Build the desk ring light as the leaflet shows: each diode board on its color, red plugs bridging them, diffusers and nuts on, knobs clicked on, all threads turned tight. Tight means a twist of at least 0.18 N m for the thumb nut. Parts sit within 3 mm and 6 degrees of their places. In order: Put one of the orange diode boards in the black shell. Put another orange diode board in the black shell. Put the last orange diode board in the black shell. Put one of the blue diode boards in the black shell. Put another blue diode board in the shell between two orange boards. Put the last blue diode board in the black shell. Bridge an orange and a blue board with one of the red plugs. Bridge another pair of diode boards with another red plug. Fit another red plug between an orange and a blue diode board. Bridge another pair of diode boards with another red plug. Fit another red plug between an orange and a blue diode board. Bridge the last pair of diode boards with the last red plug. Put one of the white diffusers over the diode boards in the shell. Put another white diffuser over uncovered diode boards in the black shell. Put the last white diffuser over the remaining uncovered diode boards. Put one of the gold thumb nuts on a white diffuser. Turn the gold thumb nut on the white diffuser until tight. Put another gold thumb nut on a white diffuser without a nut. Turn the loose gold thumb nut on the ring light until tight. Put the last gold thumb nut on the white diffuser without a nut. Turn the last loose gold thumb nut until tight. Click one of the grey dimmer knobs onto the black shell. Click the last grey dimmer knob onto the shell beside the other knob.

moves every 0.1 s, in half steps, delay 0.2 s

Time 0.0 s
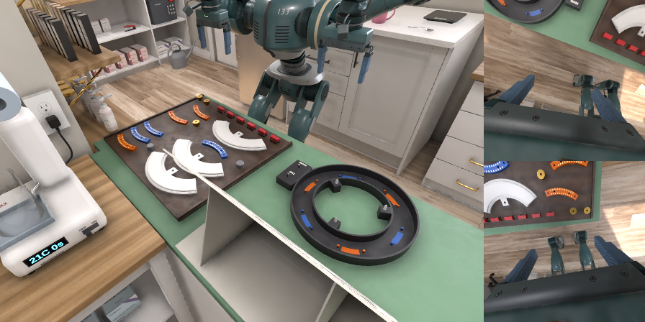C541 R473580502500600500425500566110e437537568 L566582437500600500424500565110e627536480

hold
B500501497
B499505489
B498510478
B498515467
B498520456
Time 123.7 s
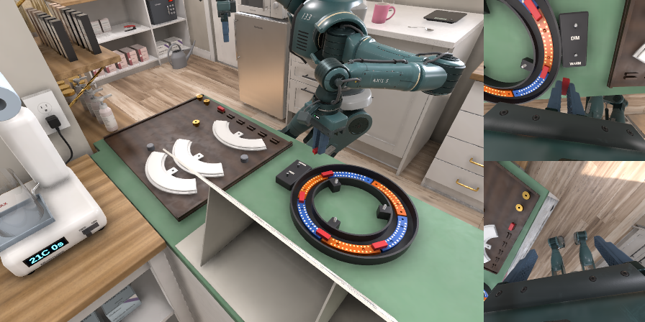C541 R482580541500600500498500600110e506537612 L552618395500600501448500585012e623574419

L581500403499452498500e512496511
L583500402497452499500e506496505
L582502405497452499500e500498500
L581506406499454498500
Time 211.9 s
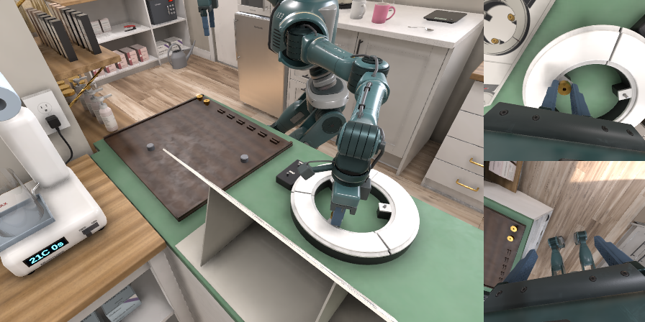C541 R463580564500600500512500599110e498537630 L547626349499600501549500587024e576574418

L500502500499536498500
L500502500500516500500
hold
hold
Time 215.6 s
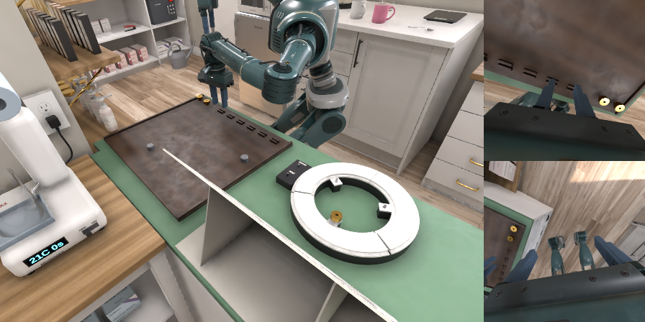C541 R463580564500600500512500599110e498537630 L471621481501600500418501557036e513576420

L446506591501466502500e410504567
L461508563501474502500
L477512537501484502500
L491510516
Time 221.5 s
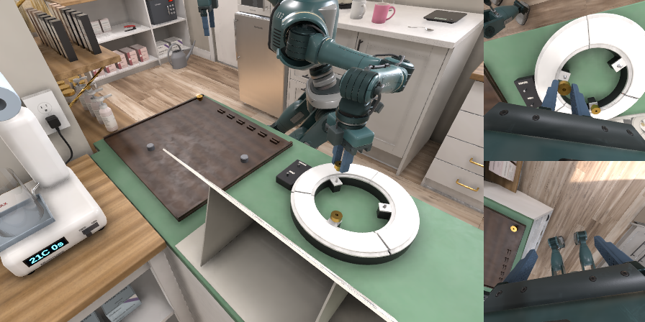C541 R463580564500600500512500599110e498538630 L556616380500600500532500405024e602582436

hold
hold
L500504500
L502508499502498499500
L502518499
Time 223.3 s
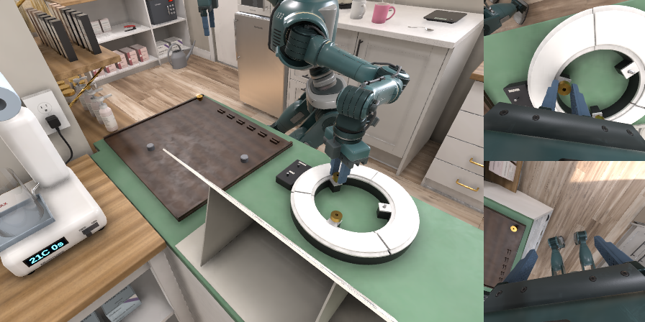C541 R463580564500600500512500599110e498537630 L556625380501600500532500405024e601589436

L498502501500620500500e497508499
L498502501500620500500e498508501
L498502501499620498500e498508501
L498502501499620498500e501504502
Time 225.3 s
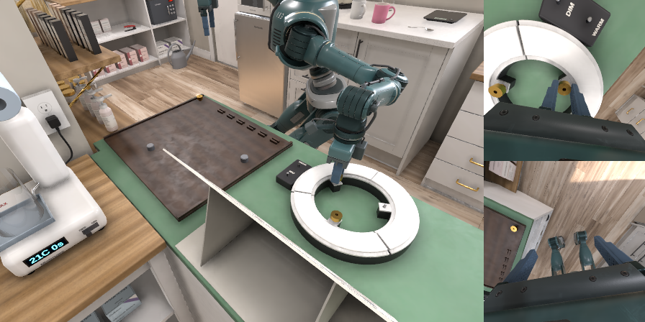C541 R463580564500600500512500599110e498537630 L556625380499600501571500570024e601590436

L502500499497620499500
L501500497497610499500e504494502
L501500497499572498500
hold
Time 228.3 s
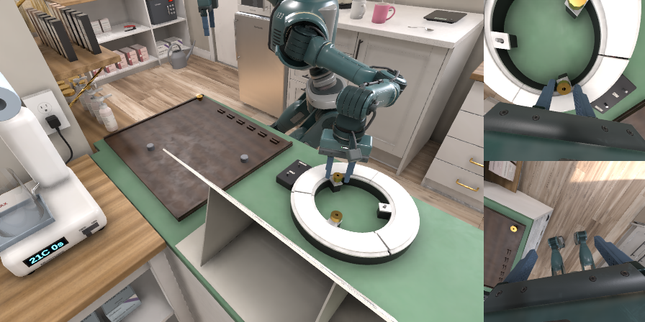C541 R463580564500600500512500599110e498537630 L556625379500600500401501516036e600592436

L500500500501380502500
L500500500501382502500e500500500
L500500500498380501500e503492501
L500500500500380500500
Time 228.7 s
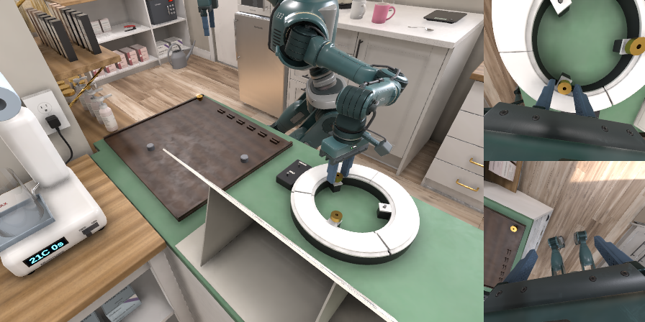C541 R463580564500600500512500599110e498537630 L556625380500600500431500427036e601591436

L500500500501380502500e500498500
L500500500501382502500e503492501
L502500499500388500464
L500498500500428500500
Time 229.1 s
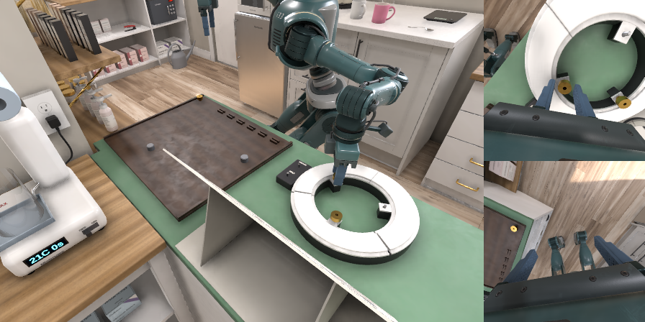C541 R463580564500600500512500599110e498537630 L556625380500600501500501400036e601590436

L500498500500472500500
hold
L500500500500508500500
L500500500500550500500
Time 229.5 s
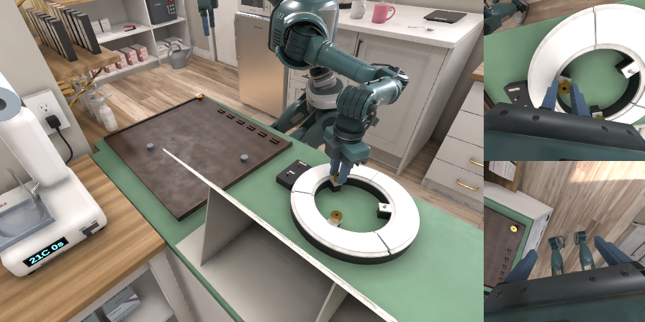C541 R463580564500600500512500599110e498537630 L556625379500600501533500405024e601590436

L500500500499592498500e504492502
L500500500499614498500e501502502
L500500500499620498500e497508499
L500500500500618500500e497508499
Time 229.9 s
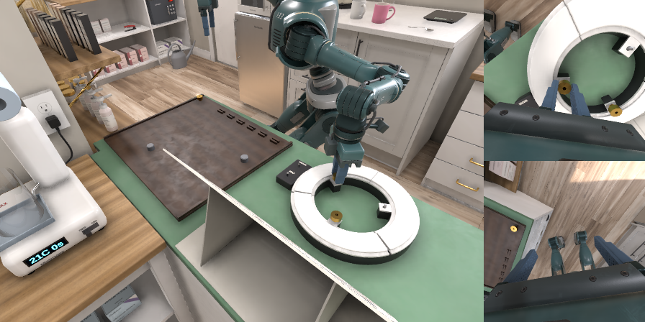C541 R463580564500600500512500599110e498537630 L556625379501600500477500403024e601589436

L500500500500620500500e502502503
L500500500499620498500e501502502
L500500500499620498500e497508499
L500500500499620498500e498508501
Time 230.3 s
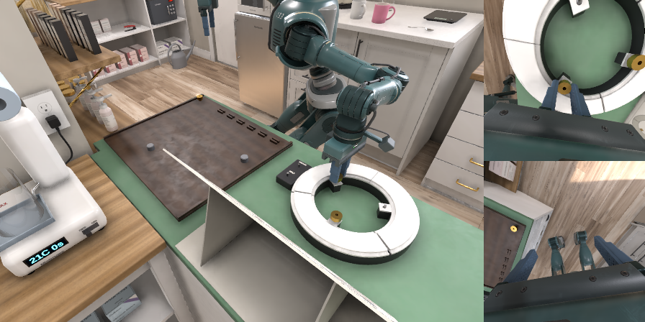C541 R463580564500600500512500599110e498537630 L556625379500600500406500465024e601590436

L500500500500620500500e501502502
L500500500499622498500e500502500
L500500500499620498500e501502502
L500500500499620498500e497506499
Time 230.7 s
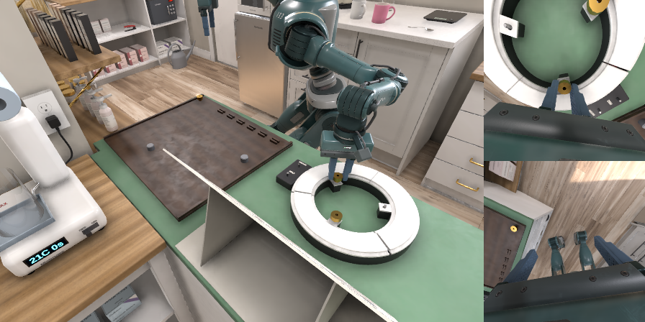C541 R463580564500600500512500599110e498538630 L556625379500600500408500539024e601591436

L500502500499620498500e500500500
L500502500499620498500e500500500
L500502500499620498500e500500500
L500502500499618498500e500500500
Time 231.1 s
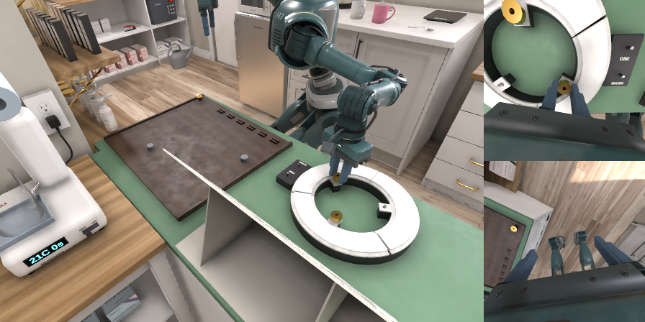C541 R463580564500600500512500599110e498537630 L556625379499600500471500596024e601591436

L498502501499618498500e504494502
L498502501499620498500e504494502
L498502501499620498500e500500500
L498502501499620498500
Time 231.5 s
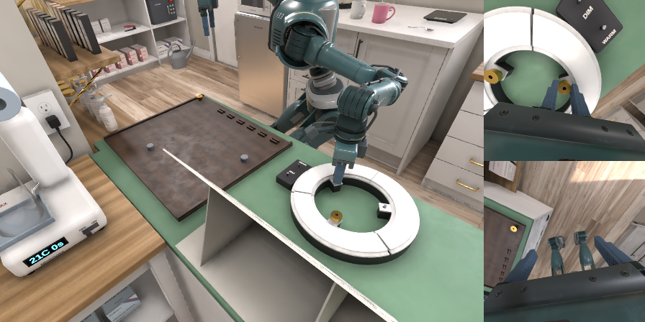C541 R463580564500600500512500599110e498537630 L556625379500600500554500584024e601590436

L498502501500620500500e504494502
L498502501500620500500e501500502
L498502501500612500500e500500500
L498502501500572500500
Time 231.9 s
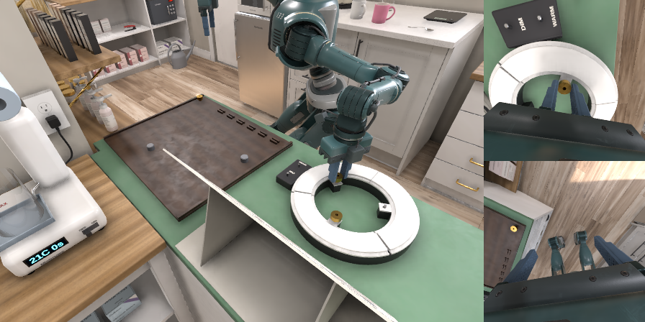C541 R463580564500600500512500599110e498537630 L556625379500600500599500513024e601590436

L500502500500528500500
hold
hold
L498502501500500500512
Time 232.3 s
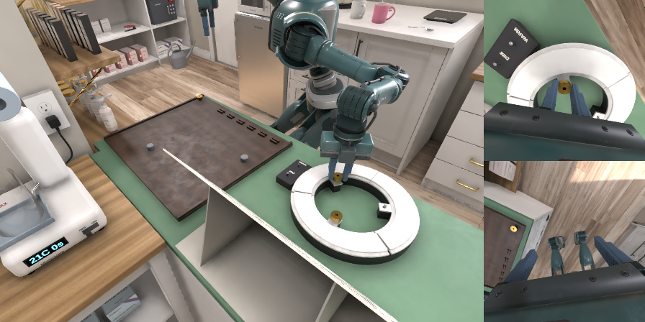C541 R463580564500600500512500599110e498537630 L556625379500600501598500481024e601589436

hold
L500500500
hold
L500500500500492500500
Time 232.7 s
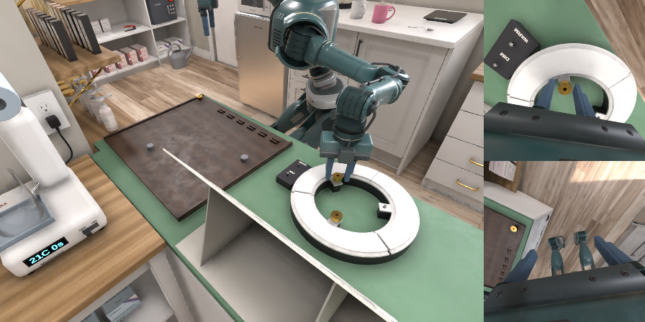C541 R463580564500600500512500599110e498537630 L556626380500600501598500480036e601589436

L500500500500452500500e498510501
L500500500500408500500
L500500500500384500500
L500500500500380500500
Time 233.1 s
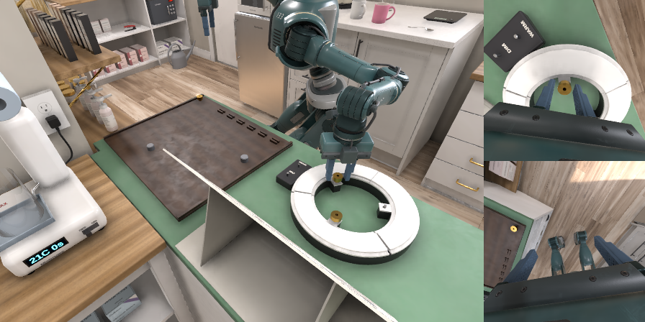C541 R463580564500600500512500599110e498538630 L556626380500600500599500514036e601591436

L500500500501380502500e501500502
L500500500501382502500
L500500500500380500500
L500500500500380500500
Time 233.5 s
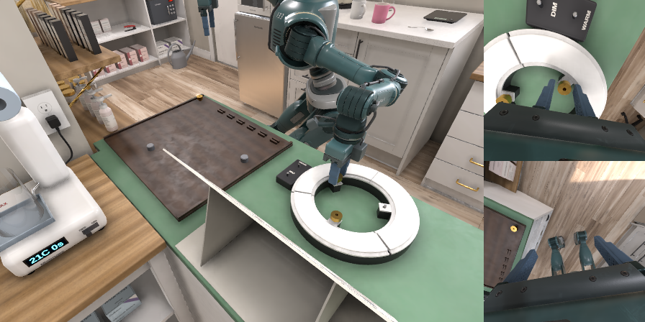C541 R463580564500600500512500599110e498537630 L556625380500600500553500585036e601591436

L500500500501380502500e500500500
L500500500501380502500
L502500499500382500500
L500500500500382500500e500500500
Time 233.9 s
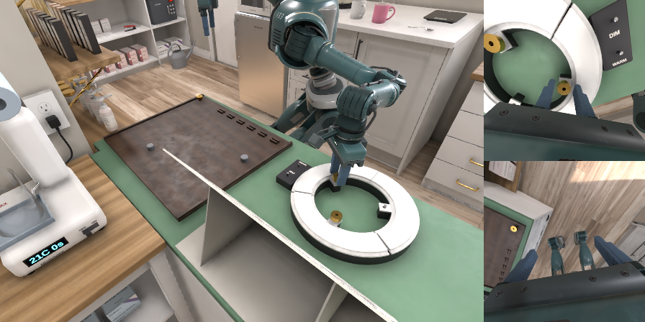C541 R463580564500600500512500599110e498537630 L556626380500600500469500595036e600592436

L500500500501380502500e503494501
L500500500501380502500
L500500500500382500500e504494502
L500500500500382500500
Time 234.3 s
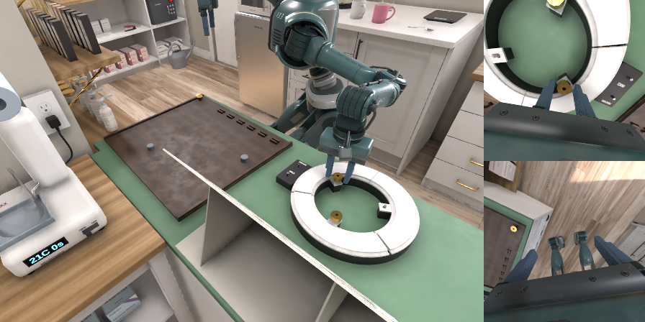C541 R463580564500600500512500599110e498538630 L556626379500600500407500537036e600593436

L501500502501380502500e504494502
L500500500499380503500
L500500500500380500500e503492501
L500500500501380502500
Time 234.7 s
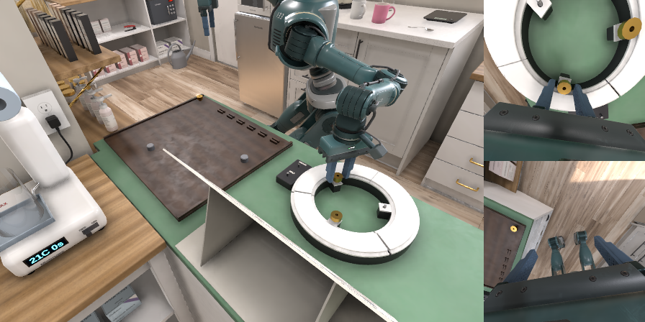C541 R463580564500600500512500599110e498537630 L556625380500600500412500453036e601592436

L500500500501380502500e503492501
L500500500501380502500
L500500500500380500500e503492501
L500500500500390500464
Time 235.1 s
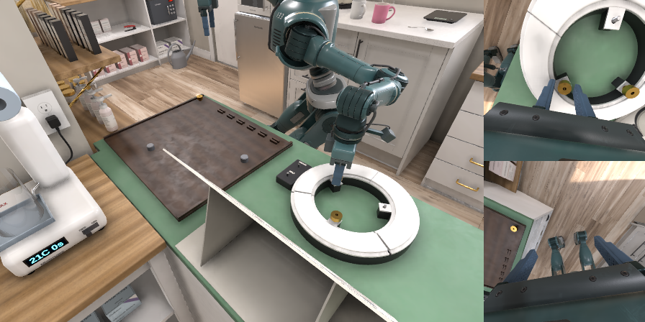C541 R463580564500600500512500599110e498537630 L556625380500600501490501400036e601590436

L500500500500428500500
hold
hold
L500500500500508500500
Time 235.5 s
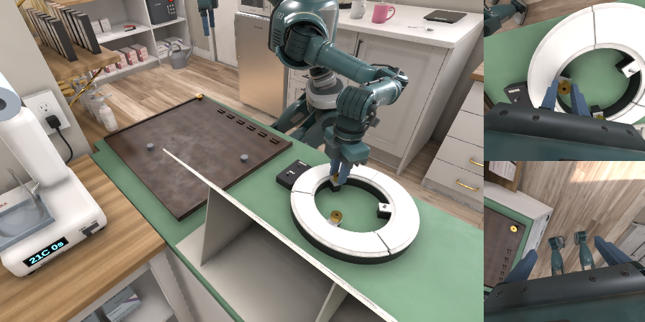C541 R463580564500600500512500599110e498537630 L556625379500600501533500405024e601590436

L500500500500548500500
L500500500500592500500e504494502
L500500500499616498500e500500500
L500500500499620498500e498508501
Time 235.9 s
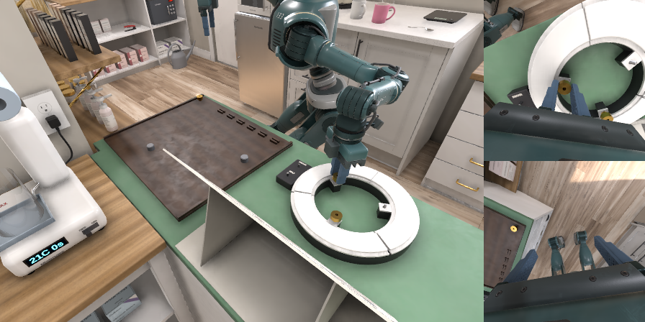C541 R463580564500600500512500599110e498538630 L556625379500600500499500400024e601589436

L500500500499620498500e498508501
L500500500500620500500e497508499
L500500500500618500500e501502502
L500500500499620498500e501502502
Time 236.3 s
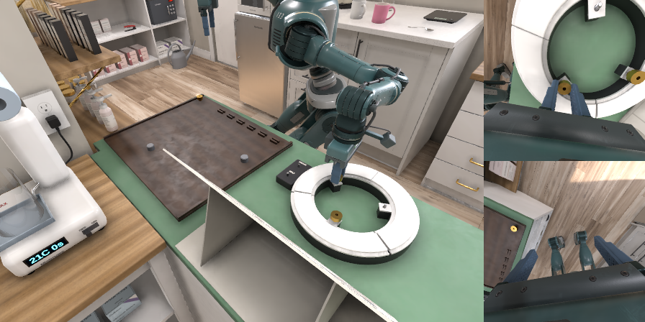C541 R463580564500600500512500599110e498537630 L556626379500600500423500437024e601591436

L500500500499620498500e497508499
L500500500499618498500e498508501
L500500500499618498500e501502502
L500500500499620498500e500500500
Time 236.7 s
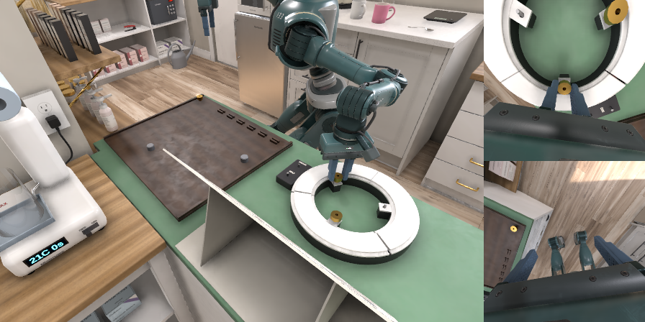C541 R463580564500600500512500599110e498537630 L556626379500600500402500518024e601592437

L500500500499620498500e500500500
L500500500499618498500e500500500
L500500500499620498500e499500498
L500500500499622498500e500500500
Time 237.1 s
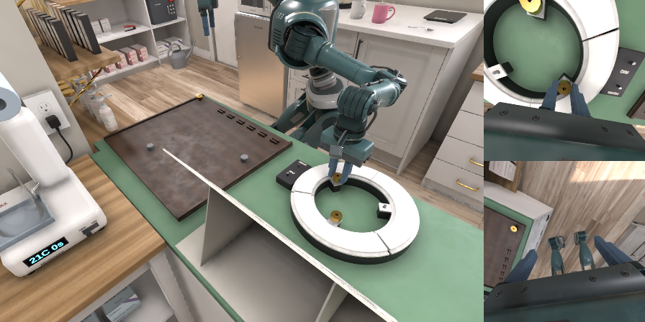C541 R463580564500600500512500599110e498537630 L556626379499600500450499587024e601592437

L500500500499620498500e500498500
L500500500497620499500e501500502
L500500500497620499500e504494502
L500500500497620499500e503494501
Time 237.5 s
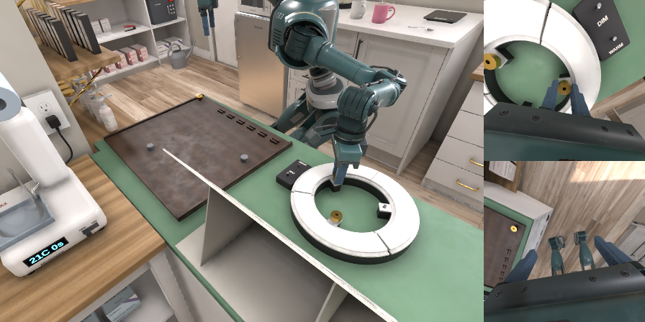C541 R463580564500600500512500599110e498537630 L556626380499600501535499594024e600592436

L500500500497620499500e501500502
L500500500497620499500
L500500500499620498500e504494502
L500500500499610498500e500500500
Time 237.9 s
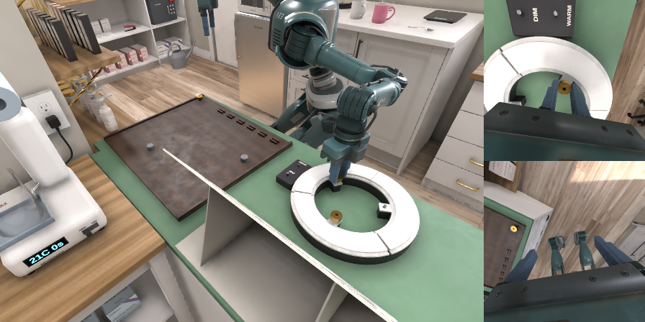C541 R463580564500600500512500599110e498537630 L556626379500600501594500533024e601590436

L500500500500570500500
L500500500500528500500
hold
hold
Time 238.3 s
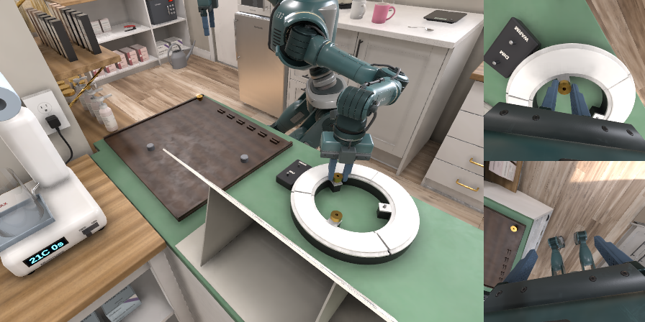C541 R463580564500600500512500599110e498537630 L556626379500600501598500480024e601590436

L500500500500500500512
hold
hold
hold
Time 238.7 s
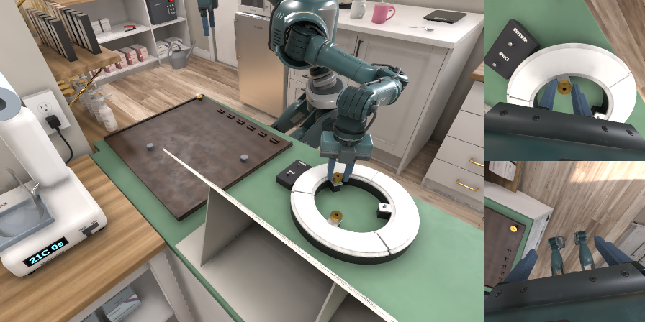C541 R463580564500600500512500599110e498537630 L556626379500600500598500480036e601590436

L500500500500492500500
L500500500500452500500
L500500500500408500500
L500500500500384500500
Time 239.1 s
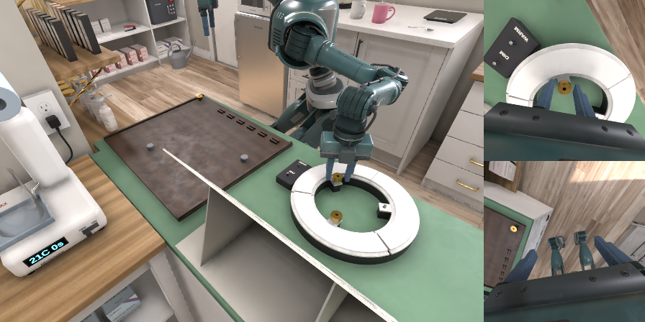C541 R463580564500600500512500599110e498537630 L556626379500600500600500504036e601590436

L498500501501380502500
L500500500501380502500
L500500500500382500500e500502500
L500500500500382500500
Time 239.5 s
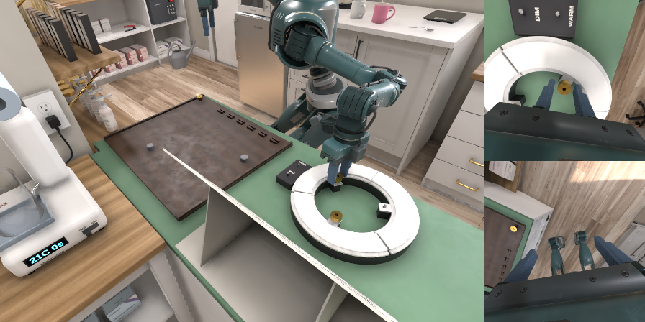C541 R463580564500600500512500599110e498537630 L556626380499600500570500572036e600593436

L500500500501382502500e500502500
L500500500501380502500
L500500500500380500500e500498500
L500500500500380500500
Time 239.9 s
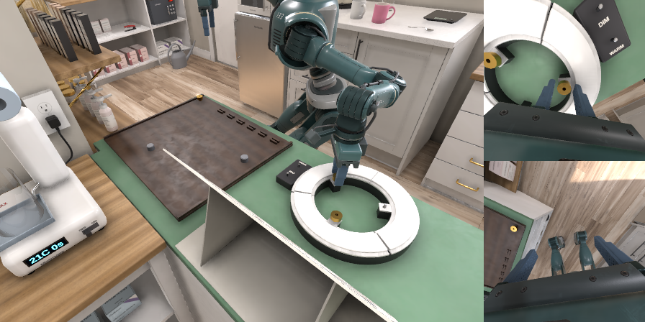C541 R463580564500600500512500599110e498538630 L556626380500600500480500598036e600593436

L500500500501380502500e503494501
L500502500501382502500
L500500500500382500500e500500500
L500500500500380500500e500498500
